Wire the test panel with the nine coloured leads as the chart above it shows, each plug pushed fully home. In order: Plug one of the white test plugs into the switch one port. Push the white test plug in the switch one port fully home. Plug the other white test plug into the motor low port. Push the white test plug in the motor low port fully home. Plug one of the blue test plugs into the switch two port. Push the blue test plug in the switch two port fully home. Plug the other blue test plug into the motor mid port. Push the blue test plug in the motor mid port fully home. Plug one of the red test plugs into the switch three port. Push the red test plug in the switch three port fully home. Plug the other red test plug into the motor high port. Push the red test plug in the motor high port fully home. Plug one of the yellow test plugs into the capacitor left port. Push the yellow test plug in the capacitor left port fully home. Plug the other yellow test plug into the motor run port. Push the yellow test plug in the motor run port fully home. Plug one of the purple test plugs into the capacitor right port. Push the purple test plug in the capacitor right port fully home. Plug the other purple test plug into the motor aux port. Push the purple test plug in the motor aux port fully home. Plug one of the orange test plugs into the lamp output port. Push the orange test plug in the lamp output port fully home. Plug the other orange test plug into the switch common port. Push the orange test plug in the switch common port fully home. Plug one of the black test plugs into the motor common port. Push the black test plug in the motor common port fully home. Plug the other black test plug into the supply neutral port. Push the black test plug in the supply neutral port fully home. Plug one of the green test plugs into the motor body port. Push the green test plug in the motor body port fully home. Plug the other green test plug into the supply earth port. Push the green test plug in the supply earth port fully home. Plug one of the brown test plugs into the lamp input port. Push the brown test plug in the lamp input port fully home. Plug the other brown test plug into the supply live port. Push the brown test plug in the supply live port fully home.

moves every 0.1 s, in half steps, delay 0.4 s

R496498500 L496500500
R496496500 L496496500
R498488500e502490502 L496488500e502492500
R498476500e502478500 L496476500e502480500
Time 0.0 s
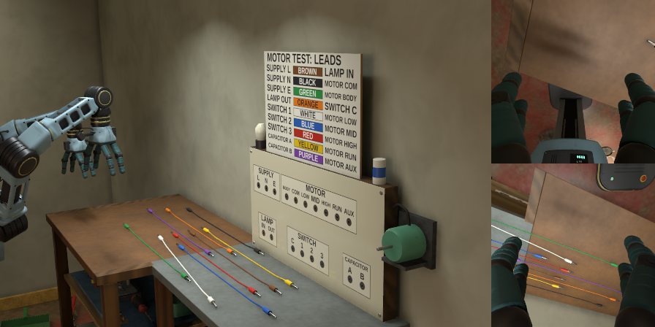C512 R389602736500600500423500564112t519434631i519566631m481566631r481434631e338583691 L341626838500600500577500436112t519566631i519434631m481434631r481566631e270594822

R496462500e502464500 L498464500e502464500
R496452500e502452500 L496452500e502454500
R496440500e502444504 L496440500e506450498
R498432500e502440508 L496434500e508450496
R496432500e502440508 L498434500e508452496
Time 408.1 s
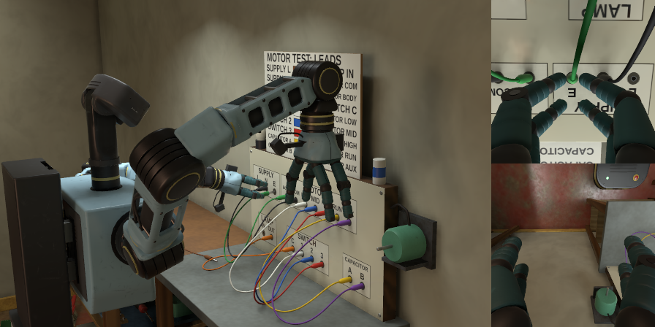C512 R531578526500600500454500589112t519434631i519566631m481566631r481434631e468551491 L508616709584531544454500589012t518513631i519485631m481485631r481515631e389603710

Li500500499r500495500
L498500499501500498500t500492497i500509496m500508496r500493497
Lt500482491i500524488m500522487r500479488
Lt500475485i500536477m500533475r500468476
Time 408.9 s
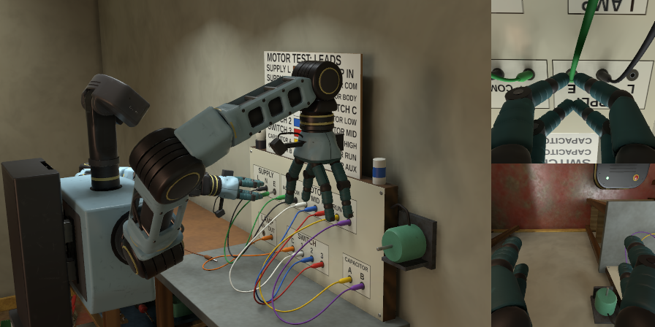C512 R531578526500600500454500589112t519434631i519566631m481566631r481434631e468551492 L507616709587521545454500589002t518507631i519489631m481495631r481506631e387604710

L500496500t500492496i500513494m500511494r500491495
L500494500t500494498i500509497m500507497r500494497
L503492500
L504492501
L508494503
L512498507
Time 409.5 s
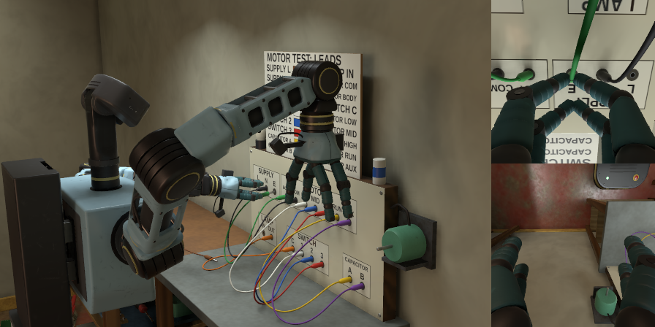C512 R531578526500600500454500589112t519434631i519566631m481566631r481434631e468551492 L507616709587521545454500589002t518507631i519489631m481495630r481507630e387604710

L514500508
L517500508t500493497i500511496m500509496r500492497
L517500508
L516500509t500494497i500509496m500507496r500493497
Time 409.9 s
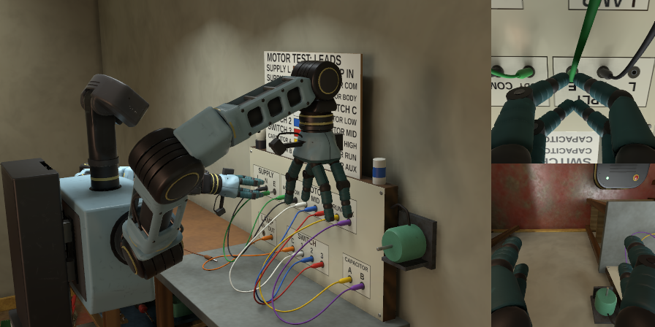C512 R530578526500600500454500589112t519434631i519566631m481566631r481434631e468551492 L508615709587521545454500589003t518507631i519489631m481495631r481507630e388604710

L517500510
L522500511t500493497i500511496m500508496r500492496
L523500513t500492497i500512496m500510496r500491496
L525502514t500491497i500513495m500511495r500490495
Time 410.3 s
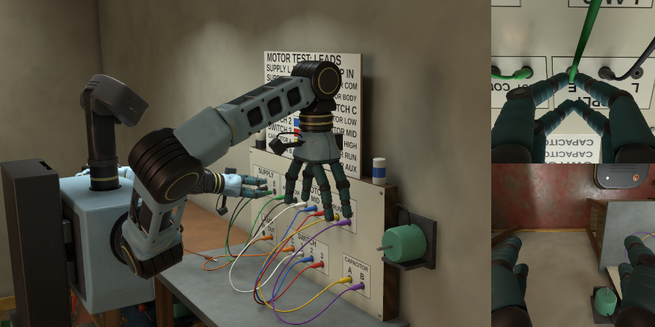C512 R530577526500600500454500589112t519434631i519566631m481566631r481434631e469551492 L509615710587522545454500589003t518508631i519489631m481495631r481507631e390604710

L525502514t500490496i500515494m500512494r500488494
L522502511i500516494m500513493r500487494
L518500509t500489495i500517493m500514492r500486493
Lt500488495i500518492m500516492r500485492
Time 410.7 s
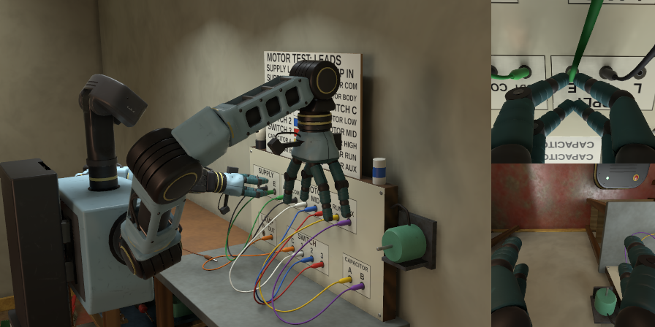C512 R530577525500600500454500589112t519434631i519566631m481566631r481434631e469551492 L511614711587522545454500589003t518507631i519488631m481495631r481507630e391605710

L512502507t500490496i500516493m500513493r500487494
L504502501t500499498i500507497m500502497r500497497
L498502499t500509500i500496500m500490500r500508500
L498502499t500511501i500492501m500486501r500512501
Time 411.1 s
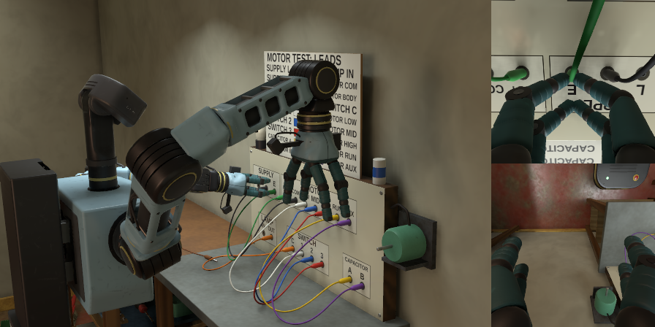C512 R529577525500600500454500589112t519434631i519566631m481566631r481434631e469551492 L512614711587522545454500589002t519507630i519489631m481496630r481507630e393605711

L496502499t500511501i500491501
Lt500506501r500507501
Lt500502500i500497500
Li500499500
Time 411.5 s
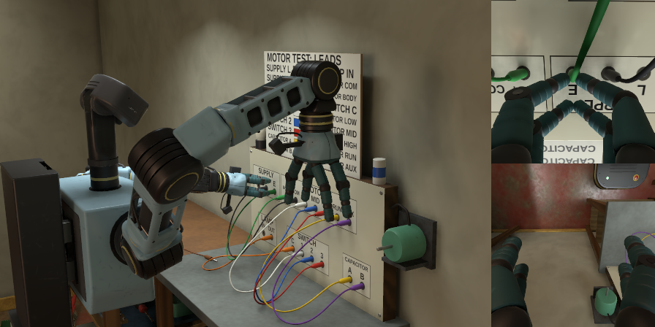C512 R531578526500600500454500589112t519434631i519566631m481566631r481434631e468551492 L513615711587522545454500589008t519512630i519488630m481491630r481510630e393605711

Lt500499500i500501500
hold
hold
L492498497
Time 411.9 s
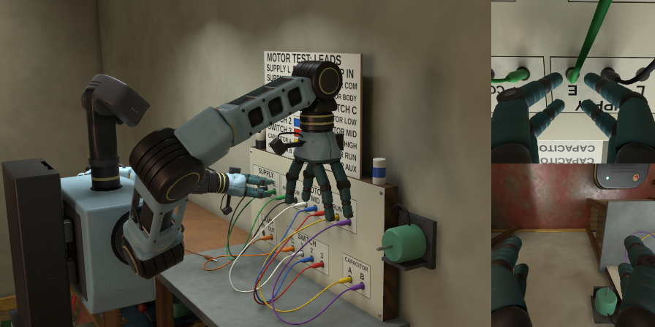C512 R530578526500600500454500589112t519434631i519566631m481566631r481434631e468551491 L512615711587521545454500589023t519520631i519480631m481482631r481518631e392605711

L486494492
L471486485496500505500
L456476479494502511500
L437466470489506522500
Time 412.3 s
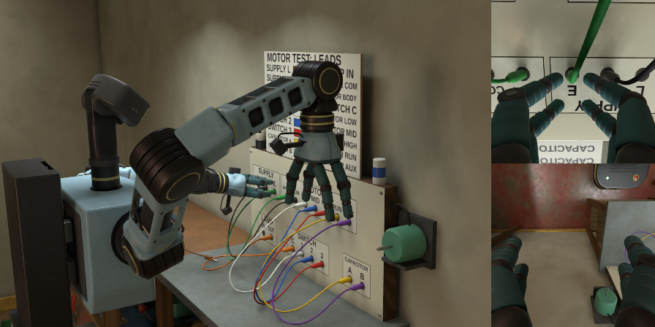C512 R531578526500600500454500589112t519434631i519566631m481566631r481434631e468551492 L512615711587521545454500589022t519519631i519481631m481481631r481519631e392605711

L422464464487514530500
L413472459487528533500
L411482458490538530500
L425488466492538521500
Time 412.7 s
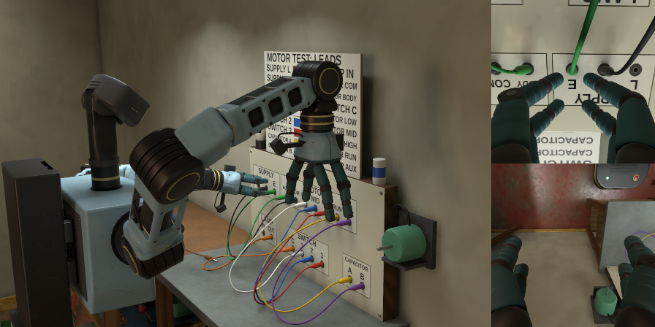C512 R531578526500600500454500589112t519434631i519566631m481566631r481434631e468551491 L507613709586525544454500589021t519519631i519481631m481481631r481519631e389604710

L445492473493530512500
L469496484495520506500
hold
hold
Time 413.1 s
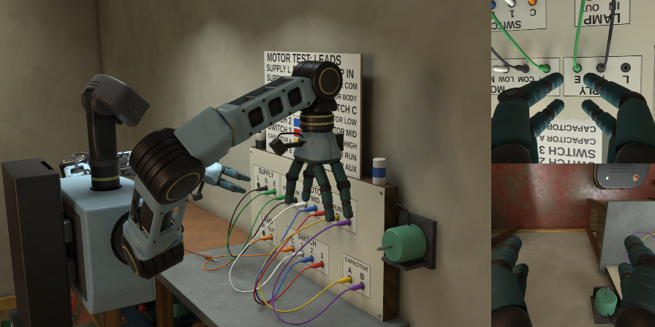C512 R531578526500600500454500589112t519434631i519566631m481566631r481434631e468551492 L494609702585543530468499595021t519519631i519481631m481481631r481519631e376599707

L497498498
hold
hold
B500504500
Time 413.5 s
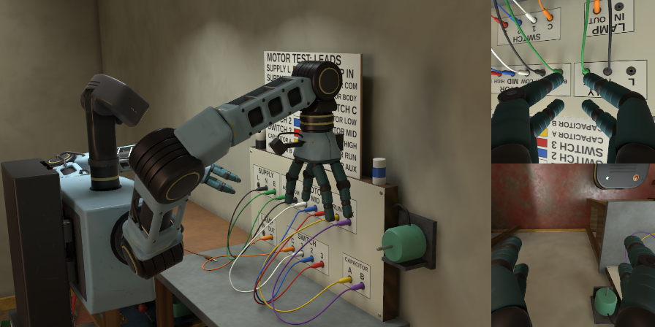C512 R531578526500600500454500589112t519434631i519566631m481566631r481434631e469551492 L489609699586547519478500598021t519519631i519481631m481481631r481519631e367597703

B500514500
B500529500
L493502510 B500542501
B500551501
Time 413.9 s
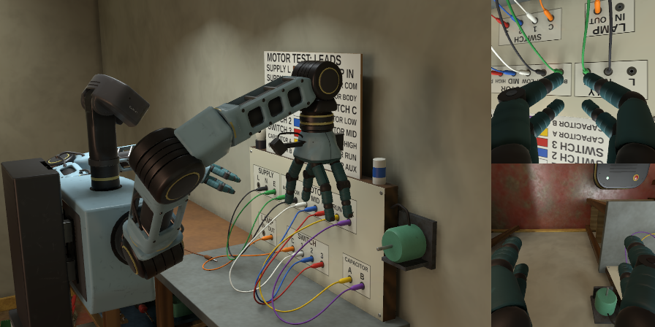C512 R531578526500600500454500589112t519434631i519566631m481566631r481434631e468551492 L488609699586547519479500598021t519519631i519481631m481481631r481519631e367597703

B500555501
B500554500
B500547500
B500536500
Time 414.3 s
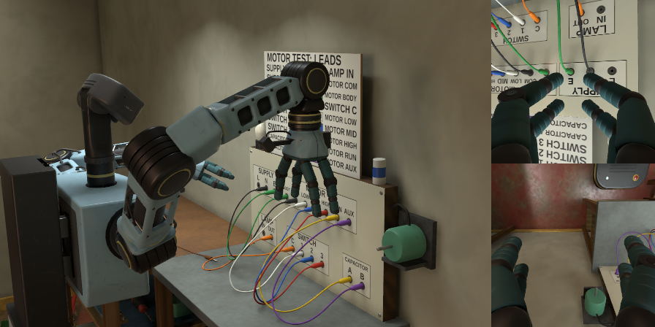C512 R524578538500600500454500589112t519434631i519566631m481566631r481434631e463551502 L482609712586547519478500598021t519519631i519481631m481481631r481519631e361597712

B500522501
hold
hold
hold
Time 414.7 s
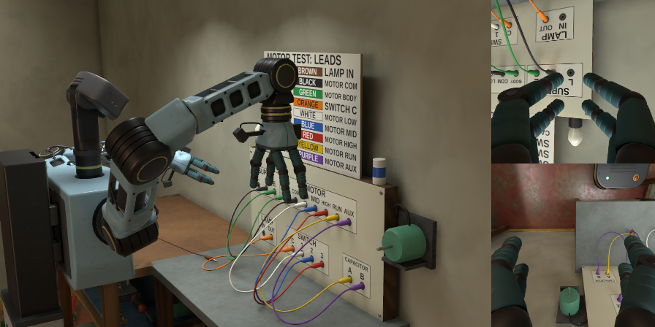C512 R514577559500600500454500589112t519434631i519566631m481566631r481434631e453551522 L471609733586547519479501598021t519519631i519481631m481481631r481519631e351597733

hold
hold
hold
hold
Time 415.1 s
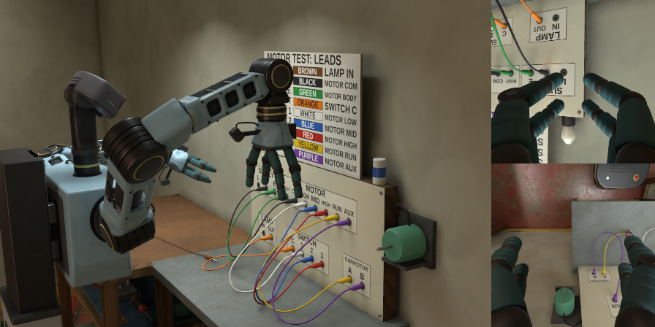C512 R513578561500600500454500589112t519434631i519566631m481566631r481434631e451551527 L470608734586547519478500598021t519519631i519481631m481481631r481519631e349597738

hold
L495510496500508503500
L491524496501516506500
L481548495500532510500
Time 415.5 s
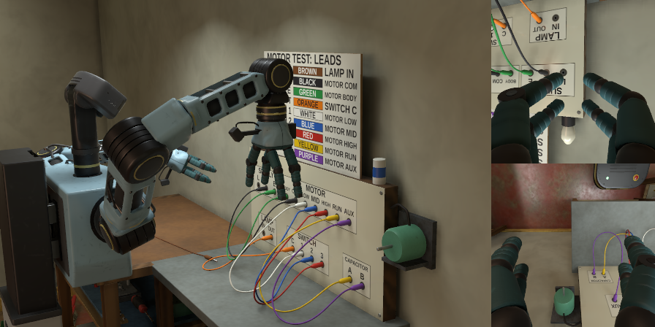C512 R512577562500600500454500589112t519434631i519566631m481566631r481434631e451551527 L470609735586547519478501598021t519519631i519481631m481481631r481519631e348597738

L475568493500548513500
L470588493499560517500
L468598489501564518500
L468608483502564517500
